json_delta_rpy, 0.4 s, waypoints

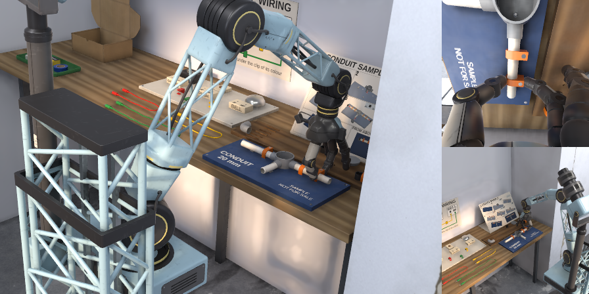R 657 -82 43, 0 0 -100, 100 3 0, 29, tips 0 -29 175, 30 96 176, 0 24 177, -30 95 176. Base. Camera -760 -1022 896, 66 62 -43, 71 -71 5

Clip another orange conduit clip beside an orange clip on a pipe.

{"arm": {"position": {"x": 0.0, "y": 0.1, "z": -12.9}, "rotation": {"roll": 0.0, "pitch": 1.0, "yaw": 0.5}, "grip": 0.09, "thumb": {"thumb_x": 0.0, "thumb_y": 20.4, "thumb_z": -7.0}, "index": {"index_x": 0.0, "index_y": -0.4, "index_z": 0.2}, "middle": {"middle_x": 0.0, "middle_y": -28.4, "middle_z": -11.8}, "ring": {"ring_x": 0.0, "ring_y": -0.5, "ring_z": -0.4}}}
